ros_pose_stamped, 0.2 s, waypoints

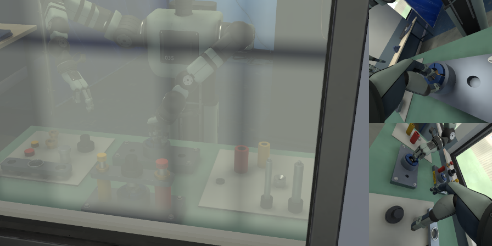R 449 -253 174, 0 0 -100, 59 80 0, 81, tips 13 -11 103, 20 89 104, 5 90 105, -8 34 55. L 468 16 77, -2 -4 -100, 68 74 -4, 13, tips 13 -25 104, 20 -50 106, 6 -51 106, -9 -36 47. Base. Camera 1944 450 844, -88 -21 -42, -23 97 -1
right_pose: {position: {x: 0.4493, y: -0.2530, z: 0.1735}, orientation: {x: -0.313, y: -0.950, z: 0.002, w: 0.001}}
right_gripper: {position: 0.0806}
right_thumb: {thumb_x: 0.0126, thumb_y: -0.0106, thumb_z: 0.1032}
right_index: {index_x: 0.0197, index_y: 0.0889, index_z: 0.1043}
right_middle: {middle_x: 0.0053, middle_y: 0.0896, middle_z: 0.1053}
right_ring: {ring_x: -0.0085, ring_y: 0.0339, ring_z: 0.0553}
left_pose: {position: {x: 0.4682, y: 0.0157, z: 0.0774}, orientation: {x: -0.363, y: -0.932, z: 0.020, w: 0.002}}
left_gripper: {position: 0.0128}
left_thumb: {thumb_x: 0.0127, thumb_y: -0.0250, thumb_z: 0.1044}
left_index: {index_x: 0.0203, index_y: -0.0499, index_z: 0.1057}
left_middle: {middle_x: 0.0056, middle_y: -0.0509, middle_z: 0.1056}
left_ring: {ring_x: -0.0087, ring_y: -0.0357, ring_z: 0.0472}
base: {forward: 0.0000, left: 0.0000, turn_left: 0.000}

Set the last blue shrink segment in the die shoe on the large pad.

right_pose: {position: {x: 0.4493, y: -0.2531, z: 0.1734}, orientation: {x: -0.313, y: -0.950, z: 0.002, w: 0.001}}
right_thumb: {thumb_x: 0.0125, thumb_y: -0.0103, thumb_z: 0.1033}
right_index: {index_x: 0.0198, index_y: 0.0890, index_z: 0.1043}
right_ring: {ring_x: -0.0084, ring_y: 0.0339, ring_z: 0.0553}
left_pose: {position: {x: 0.4686, y: 0.0165, z: 0.0767}, orientation: {x: -0.363, y: -0.932, z: 0.020, w: 0.001}}
left_gripper: {position: 0.0000}
left_thumb: {thumb_x: 0.0127, thumb_y: -0.0260, thumb_z: 0.1044}
left_index: {index_x: 0.0193, index_y: -0.0499, index_z: 0.1057}
left_middle: {middle_x: 0.0056, middle_y: -0.0499, middle_z: 0.1056}
base: {forward: 0.0000, left: -0.0001, turn_left: 0.000}
